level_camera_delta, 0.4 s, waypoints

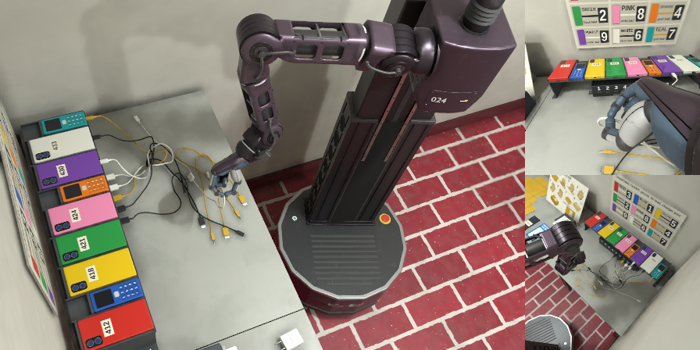R 58 1256 711, 1 75 -66, -100 1 -1, 0, tips 15 31 91, 17 43 92, 6 37 55, -8 35 49, -18 34 45. Base. Camera 1450, 11 84 53, 99 -12 0

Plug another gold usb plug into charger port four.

R499493494498498499501t501504498i501496497r500500500l500500500 B500500500
